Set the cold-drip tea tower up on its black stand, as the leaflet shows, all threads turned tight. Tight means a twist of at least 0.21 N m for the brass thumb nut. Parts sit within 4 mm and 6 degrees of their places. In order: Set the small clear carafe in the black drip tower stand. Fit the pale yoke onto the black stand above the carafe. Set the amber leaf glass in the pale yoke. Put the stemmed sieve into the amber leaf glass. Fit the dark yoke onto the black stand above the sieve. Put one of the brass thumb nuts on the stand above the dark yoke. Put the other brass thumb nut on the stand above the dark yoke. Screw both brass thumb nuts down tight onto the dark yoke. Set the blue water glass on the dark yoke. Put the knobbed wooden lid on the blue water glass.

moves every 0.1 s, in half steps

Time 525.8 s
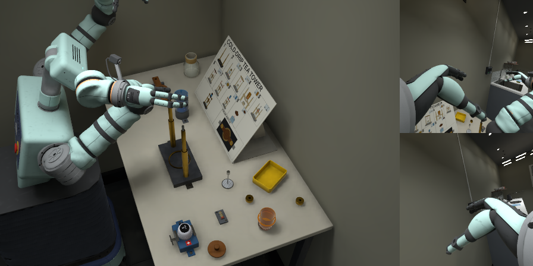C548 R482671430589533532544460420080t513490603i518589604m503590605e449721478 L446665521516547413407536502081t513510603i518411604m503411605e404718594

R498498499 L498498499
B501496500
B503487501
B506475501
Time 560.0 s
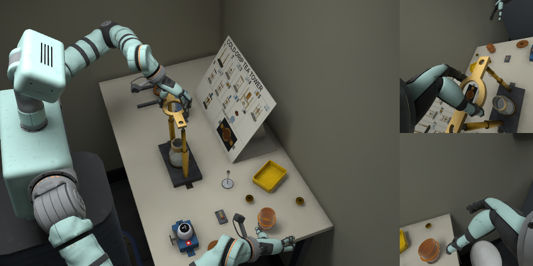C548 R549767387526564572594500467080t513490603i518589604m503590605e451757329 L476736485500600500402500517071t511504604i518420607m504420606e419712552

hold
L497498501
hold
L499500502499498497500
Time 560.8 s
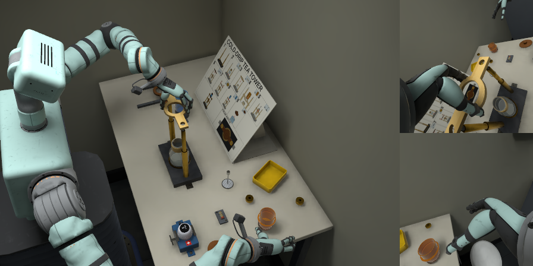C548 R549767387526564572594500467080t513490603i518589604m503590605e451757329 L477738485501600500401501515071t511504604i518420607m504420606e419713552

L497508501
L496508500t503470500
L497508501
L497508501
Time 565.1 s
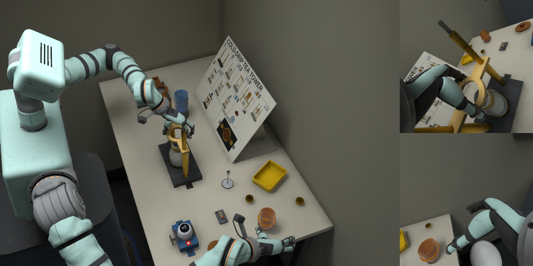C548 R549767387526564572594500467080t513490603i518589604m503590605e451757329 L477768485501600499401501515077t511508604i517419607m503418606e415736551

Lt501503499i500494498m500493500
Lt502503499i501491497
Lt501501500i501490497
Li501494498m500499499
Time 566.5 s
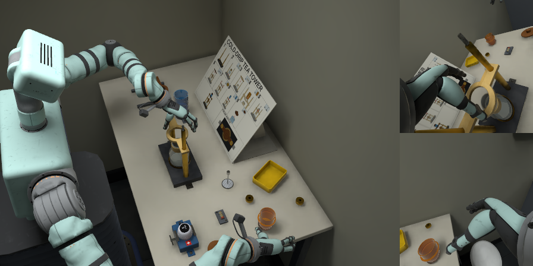C548 R549767387526564572594500467080t513490603i518589604m503590605e451757329 L480759485502600496400503509081t513511603i518411604m503411605e416732552

L554448513480478494500
L560464517477474492500
L560472522475472491500
L555476526475472491500
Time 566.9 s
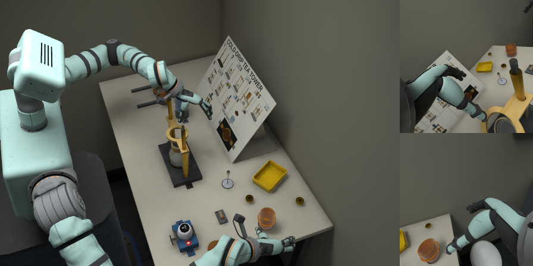C548 R549767387526564572594500467080t513490603i518589604m503590605e451757329 L492753488508598481401507491081t513511603i518411604m503411605e419730550

L550480534475470491500
L543482544477470492500
L536484551478470490500
L530486557478470490500
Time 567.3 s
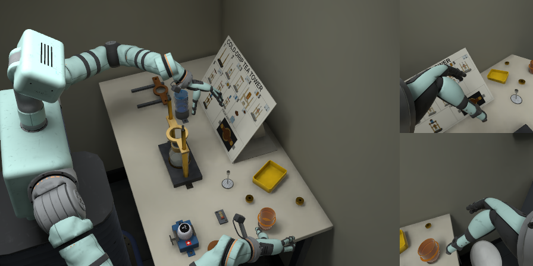C548 R549767387526564572594500467080t513490603i518589604m503590605e451757329 L503749497520592467406509468081t513511603i518411604m503411605e417732551

L526488564478472490500
L522490566479472489500
L520488565479470489500
L521488561479468489500
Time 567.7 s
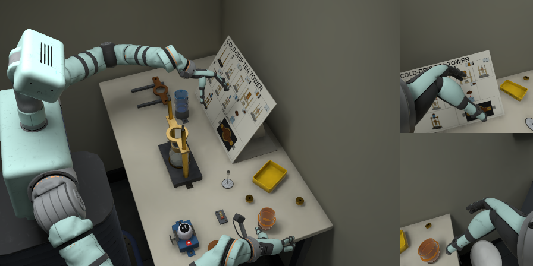C548 R549767387526564572594500467080t513490603i518589604m503590605e451757329 L510746512537582457417508444081t513511603i518411604m503411605e413735553

L521488556479470489500
L520488553479470489500
L520488551480470490500
L519486545481470488500
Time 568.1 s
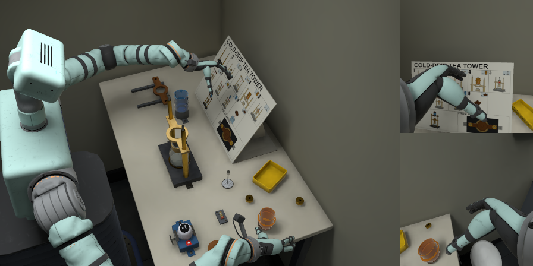C548 R549767387526564572594500467080t513490603i518589604m503590605e451757329 L516744524553572455433503426081t513511603i518411604m503411605e411738554

L516486539483474489500
L514490530487480491500
L508492521492486495500
L504494512496490495500
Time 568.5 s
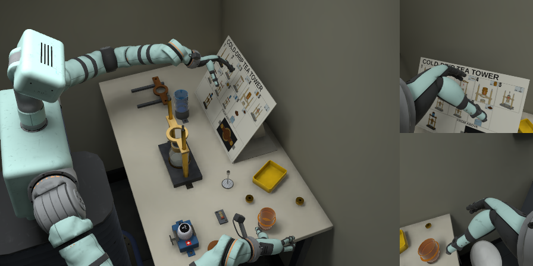C548 R549767387526564572594500467080t513490603i518589604m503590605e451757329 L519742530563565457443500418081t513511603i518411604m503411605e411740553

hold
hold
hold
B498504500
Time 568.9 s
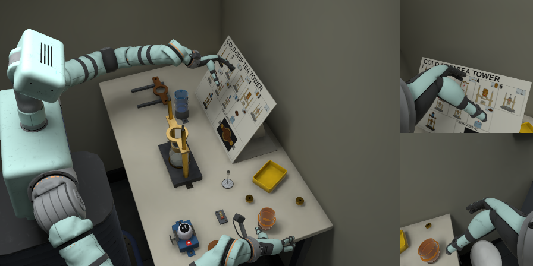C548 R549767387526564572594500467080t513490603i518589604m503590605e451757329 L519742530564564458445500417081t513511603i518411604m503411605e411740552

B494515499
B488530498
B484542498
L486496515 B481549498
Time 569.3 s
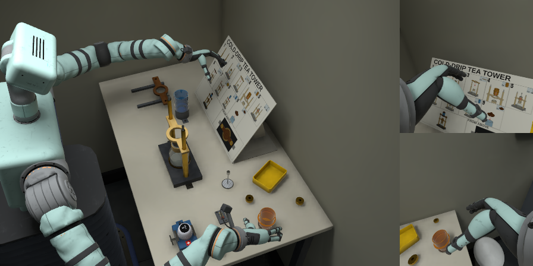C548 R541768395526564573594500466080t513490603i518589604m503590605e442757337 L512742538564564457444500417081t513511603i518411604m503411605e403740562

B480551498
B481547498
B485538498
B490526499
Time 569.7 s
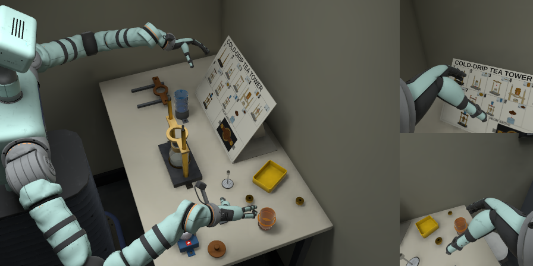C548 R525766412527564572594499466080t513490603i518589604m503590605e427757353 L496742555564564456444500417081t513511603i518411604m503411605e390740577

B495512500
hold
hold
hold
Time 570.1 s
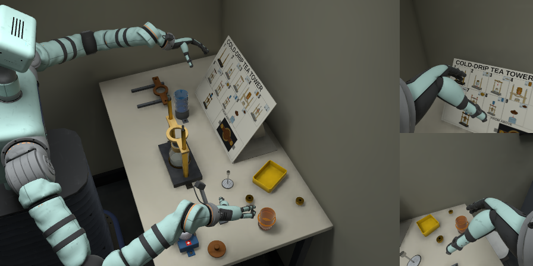C548 R524768413526564572594500466080t513490603i518589604m503590605e425757356 L496742556563564457444500417081t513511603i518411604m503411605e388740580

hold
hold
hold
hold
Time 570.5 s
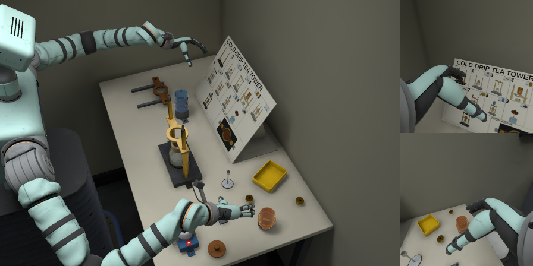C548 R523767414526564572594500466080t513490603i518589604m503590605e425757356 L495742557564564457444500417081t513511603i518411604m503411605e388740580

hold
hold
R504506500500504500500t500502501i500498501m500498500
R514516500500510500500t500504501m500499500
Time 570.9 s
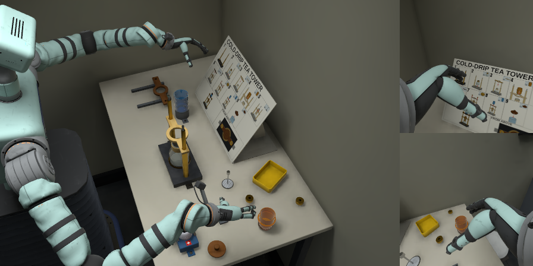C548 R525769413528564572593500464080t513491604i518588605m503589605e425757356 L495742556563564457444500417081t513511603i518411604m503411605e388740580

R532532499500514500500t500518504i500489503m500494501
R549546498498514499500t500503501i500497501m500496500
R560554495498512499500t500513502i500493502m500496500
R563554495500510500500t500494499i500503499m500500499
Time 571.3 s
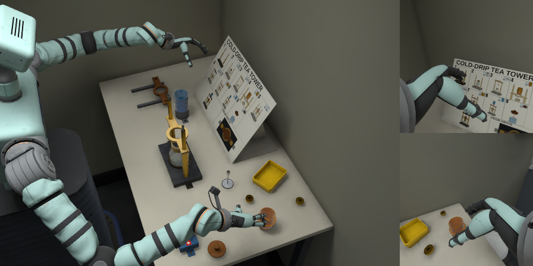C548 R536780412534564569589500455068t513502606i518582607m503584605e430762365 L495742556563564457444500417081t513511603i518411604m503411605e388740580

R553548496500512500500t500505501i500497501m500498500
R539540494498516499500t500492498i500503499m500501500
R525528497498514499500
R515516498498510499500m500501500
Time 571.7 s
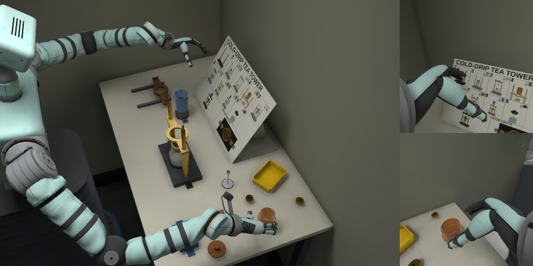C548 R545788412540564565585500447075t513496605i518583606m503585605e435764374 L495742556563564457444500417081t513511603i518411604m503411605e388740580

Ri500502499
hold
hold
R505508510t500503500i500498500m500497500
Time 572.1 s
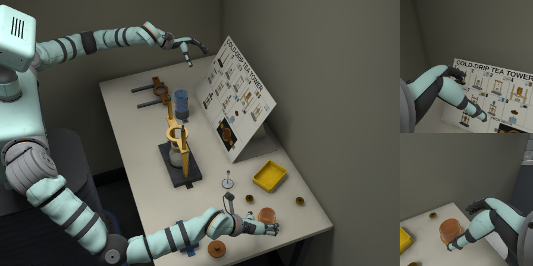C548 R546789412541565564584500446078t513494604i518584605m503585605e436765375 L495742556564564457444500417081t513511603i518411604m503411605e388740580

R513520520t500506500i500495500m500495500
R516524527499502502500i500495500
R516524527t500505500i500496500m500495500
R512518522t500505500i500495500m500495500
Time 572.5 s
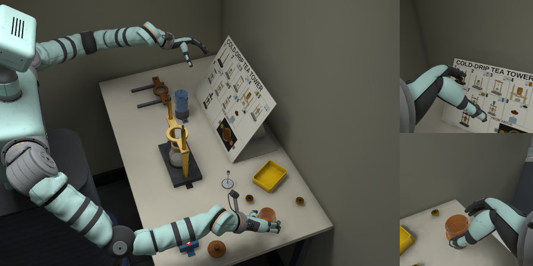C548 R549795417541565564584500446065t513501604i518578605m504579605e439765382 L495742556563564457444500417081t513511603i518411604m503411605e388740580

R506510513t500505500i500495500m500495500
Rt500505500i500495500m500495500
Rt500505500i500495500m500495500
R498496499t500505500i500495500m500495500
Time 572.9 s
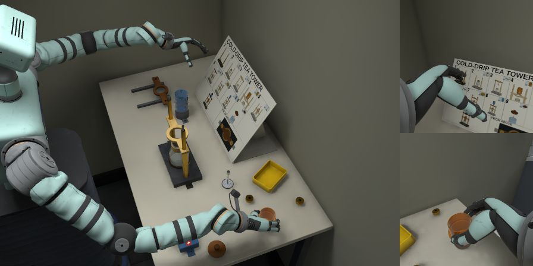C548 R550796418541565564584500446055t513505604i518573605m504573605e440765384 L495742556564564457444500417081t513511603i518411604m503411605e388740580

Rt500505500i500495500m500495500
Rt500504500i500495500m500495500
Rt500499500i500495500m500495500
Rt500499500i500501500m500495500
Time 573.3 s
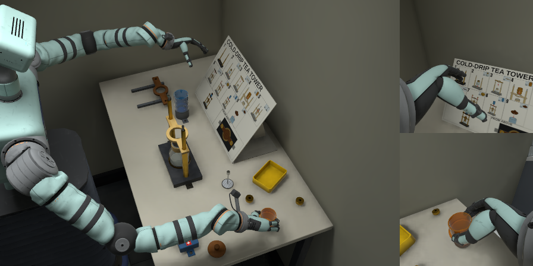C548 R550796418541565564584500446047t513508605i518569605m504568605e440765384 L495742556563564457444500417081t513511603i518411604m503411605e388740580

Rt500501500i500499500m500500499
Rt500511499i500496499m500499499
Rt501519498i500489499m500497499
R497492501t501523497i500487498m500494499
R497480501t502521497i500486498m500493499
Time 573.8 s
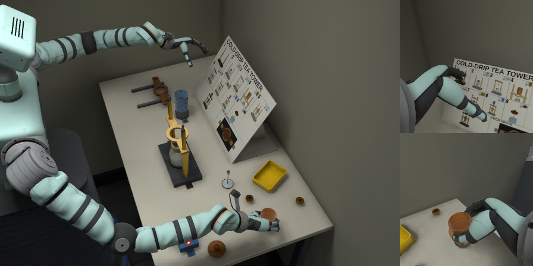C548 R550796418541565564584500446045t512510604i518568605m504567605e440765384 L495742556563564457444500417081t513511603i518411604m503411605e388740580

R497462501t502521497i499485498m500491499
R497434501
R493408503t502521496
R481398511
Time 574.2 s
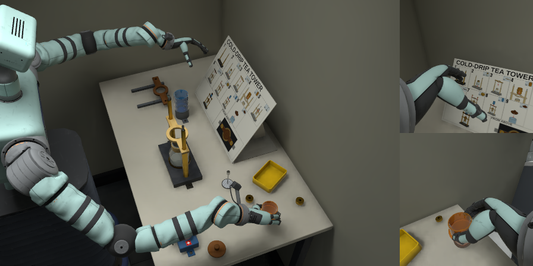C548 R550783419541565564584500445044t512510605i517567605m503566605e441763381 L495742556563564457444500417081t513511603i518411604m503411605e388740580

R470400521501498498500
R454408535501494498500e497490482
R440420545500492500500
R431434556
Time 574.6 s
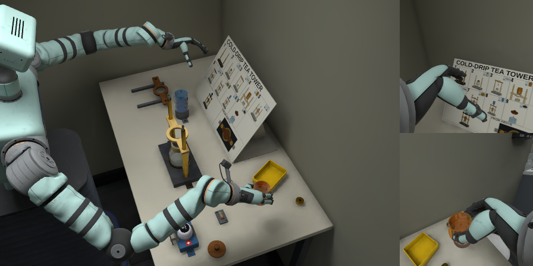C548 R541764425540565565585500448044t513510604i517567605m503566605e440761377 L495742556563564457444500417081t513511603i518411604m503411605e388740580

R429444564500494500500
R430452572
R433458578
R433464583
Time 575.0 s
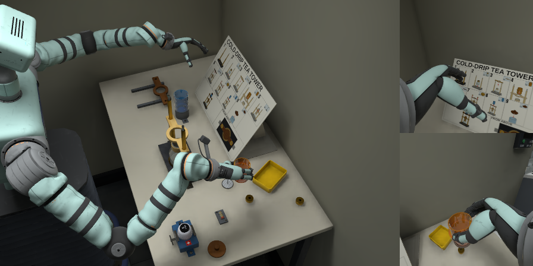C548 R526754440539565565586499450044t513510604i517567605m503566605e440764381 L495742556563564457444500417081t513511603i518411604m503411605e388740580

R435466584e515508547
R436466585
R437468588
R439470589
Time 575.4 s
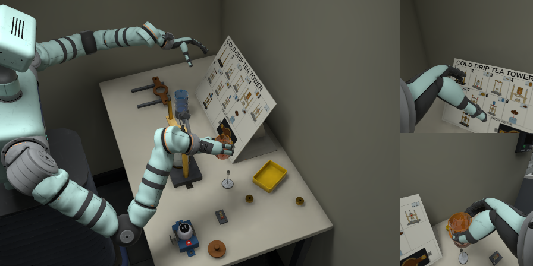C548 R512747458538565566586499450044t513510604i517567605m503566605e442767394 L495742556564564457444500417081t513511603i518411604m503411605e388740580

R440472587
R438474586500500500500e507502583
R436476585e500500585
R433478583502502501500e490502593
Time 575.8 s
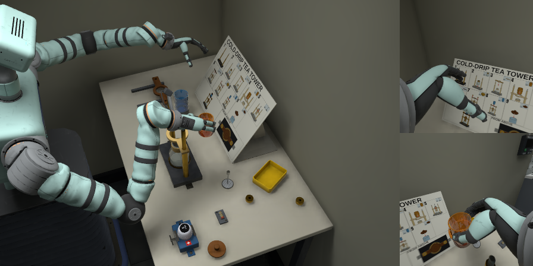C548 R499742477539565565586499450044t513510604i517567605m503566605e443768412 L495742557563564457444500417081t513511603i518411604m503411605e388740580

R428482575502504501500e479506593
R423498553500508500500e462518575
R422516526500512500500e449530550
R436532492500512500500e451538514
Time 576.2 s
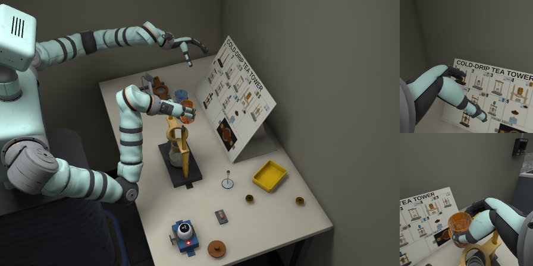C548 R483742490543565563583500444044t513510604i517567605m503566605e434772429 L495742557564564457444500417081t513511603i518411604m503411605e388740580

R457540470500510500500e460538481
R478536474500506500500e477526473
R492526486e493512477
R499514494499502502500e500504486
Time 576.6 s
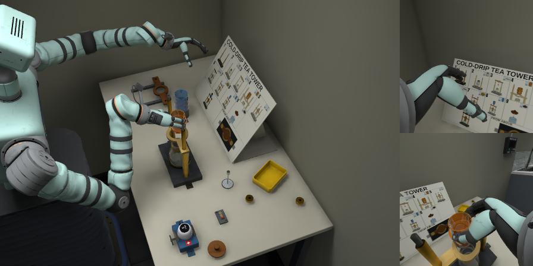C548 R477750485546565561580499440044t513510604i517567605m503566605e428778425 L495742557563564457444500417081t513511603i518411604m503411605e388740580

hold
hold
R497498498
hold
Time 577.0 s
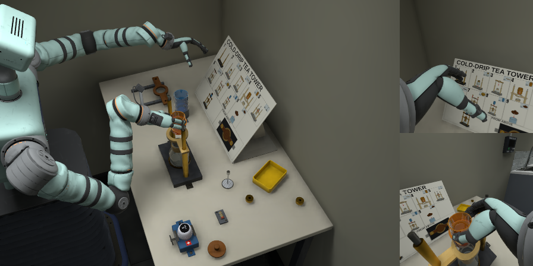C548 R477751485546565560580500440044t513510604i517567605m503566605e428778425 L495742557564564457444500417081t513511603i518411604m503411605e388740580

hold
R498498496
R493498496
R492498495498500499500
R492498495
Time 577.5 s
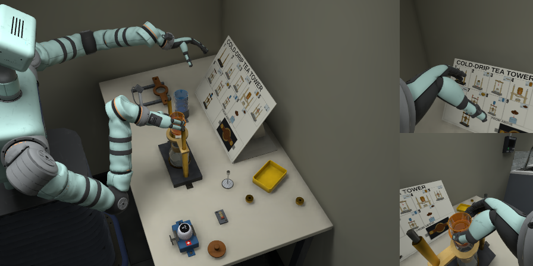C548 R476751485546565560580499440044t513510604i517567605m503566605e427779425 L495742557564564457444500417081t513511603i518411604m503411605e388740580

R493502496
R497504498
R499508497
R498512496
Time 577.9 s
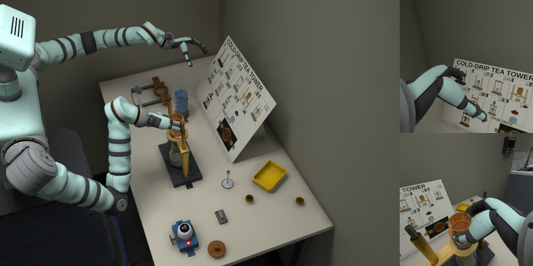C548 R476753485546566560580499440044t513510604i517567605m503566605e427779423 L495742557564564457444500417081t513511603i518411604m503411605e388740580

R498520496
R499528497
R498532499e505502470
R497530498e506502473
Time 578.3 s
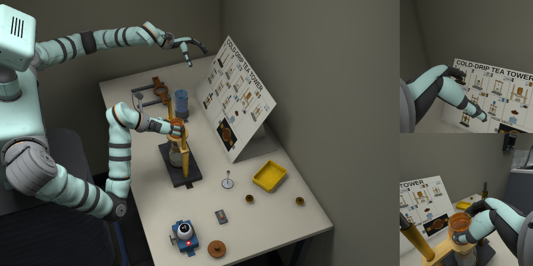C548 R475759485546565560580499440044t513510604i517567605m503566605e427781418 L495742557564564457444500417081t513511603i518411604m503411605e388740580

R498522496
R499512497
hold
Rt500522496
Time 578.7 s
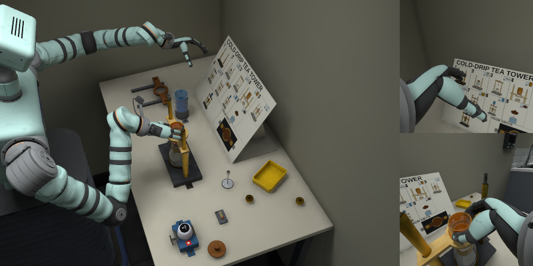C548 R475763484546565560580499440044t513510604i517567605m503566605e427781415 L495742557564564457444500417081t513511603i518411604m503411605e388740580

R498498499
hold
Rt500516498i500489499m500494499
R499500497t500506500i500496500m500498500
Rt500499500i500501500m500501500
R498500499t500499500i500501500
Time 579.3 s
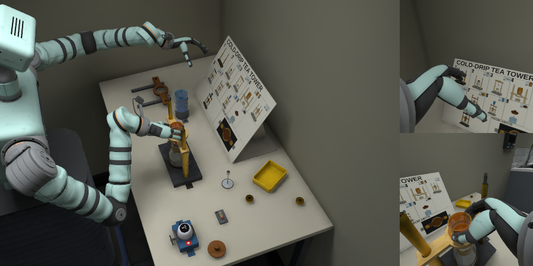C548 R475763484546565560580499440047t514508605i518569605m504567605e427781415 L495742557564564457444500417081t513511603i518411604m503411605e388740580

Rt500499500i500502500m500502500
Rt500498500i500502500m500503500
Rt499495500i500506500m499508500
Rt499491500i500510500m499514500
Rm500511500
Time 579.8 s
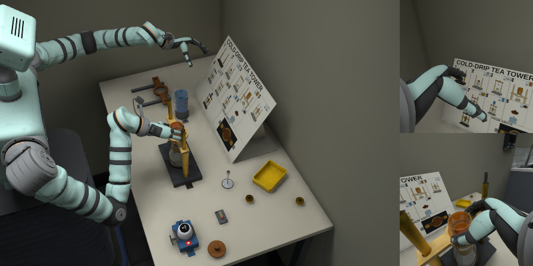C548 R476763485546566560580499440059t513503605i518575606m503575605e427781415 L495742557563564457444500417081t513511603i518411604m503411605e388740580

Rm500506500
hold
hold
hold
R499494497
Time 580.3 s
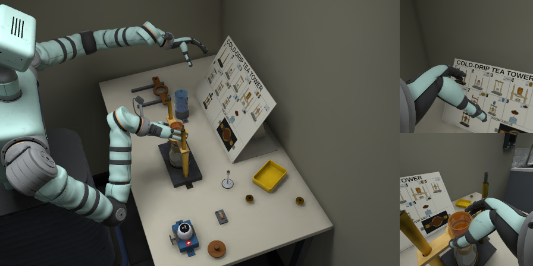C548 R475763485546566560580499440069t512498605i518580606m503580606e427781415 L495742557564564457444500417081t513511603i518411604m503411605e388740580

R498492496m500502499
R493482493
R483472486
R466462471
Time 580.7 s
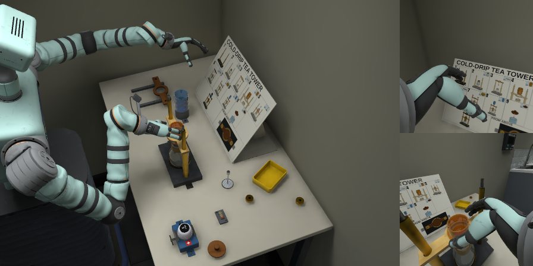C548 R473759483546565560580499440069t512498605i518580606m503581605e425782417 L495742557564564457444500417081t513511603i518411604m503411605e388740580

R451462454500502500500e464518515
R457486434m500499501e467520474
R479512418500500500500
R518520412502496501500m500499500e484510402
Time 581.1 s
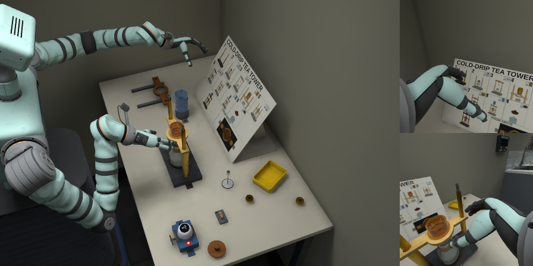C548 R467758468546565560580499440069t512498605i518580606m503581606e418786411 L495742557564564457444500417081t513511603i518411604m503411605e388740580

R552516415503494499500e492500405
R571512422501494498500
R579510432501492498500
R584516442501492498500
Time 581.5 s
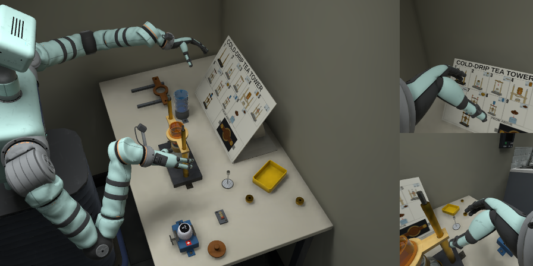C548 R481761454543564563583500444069t513498605i518580606m503580605e419783389 L495742557563564457444500417081t513511603i518411604m503411605e388740580

R586526451501492498500
R585540467503492499500
R585554486503490499500e518468461
R581564504501490498500e521478485
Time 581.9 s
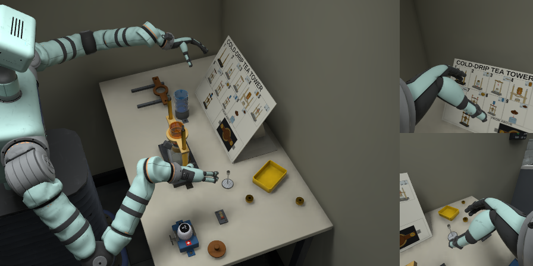C548 R502771447538563568587500451069t513498605i518580606m503580605e423775375 L495742556564564457444500417081t513511603i518411604m503411605e388740580

R570568516501492498500e522490510
R558562520501494498500e521496518
R546552520501494498500
R531536515
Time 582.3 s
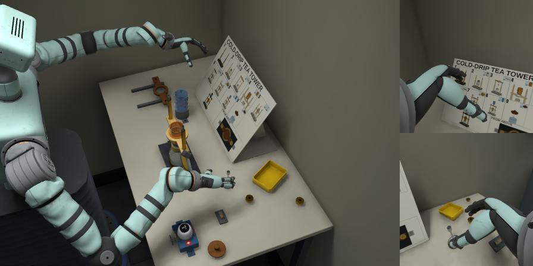C548 R515784451535562570589500455069t513498605i518580606m503580605e427774378 L495742557563564457444500417081t513511603i518411604m503411605e388740580

R515520510
R506508506
hold
hold
hold
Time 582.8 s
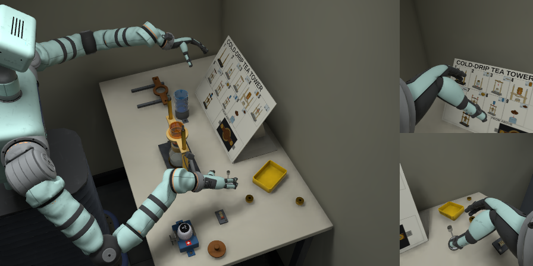C548 R516786452535562570589500455069t513498605i518580606m503580605e428774379 L495742557564564457444500417081t513511603i518411604m503411605e388740580

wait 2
Rt500499500i499502500m500495500
Rt500496500i498505500m500478494
Rt500493499i496507499m501461475
Rt500493498i496506498m502463462
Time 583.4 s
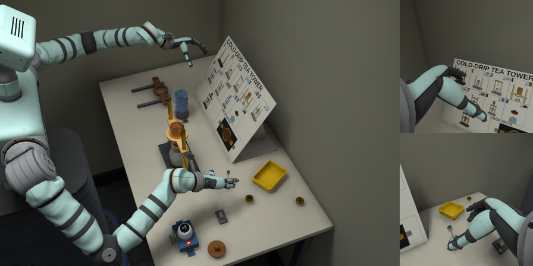C548 R516786452535562570589500455062t512493604i515586605m504549591e428774380 L495742556563564457444500417081t513511603i518411604m503411605e388740580

Rt500495499m502479465
hold
hold
hold
hold
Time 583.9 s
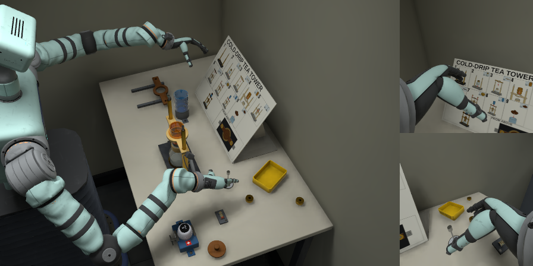C548 R516786452535562570589500455059t512490603i513585605m505537563e428774380 L495742556563564457444500417081t513511603i518411604m503411605e388740580

R499500502t501502501i500498500
R501502506t501508501i500492500
R503502507t500511501i500489500
R502502508t500512501
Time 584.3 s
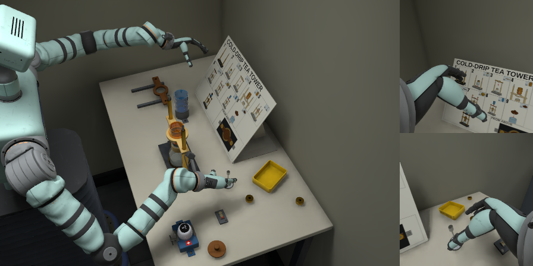C548 R517787453535562570589500455045t513498606i513575606m505537563e428774381 L495742557563564457444500417081t513511603i518411604m503411605e388740580

R502504508t500510499i500492499
R502504508t500507499i500489500
R502504508t500509499i500488500
R502504508t500511500i500490500
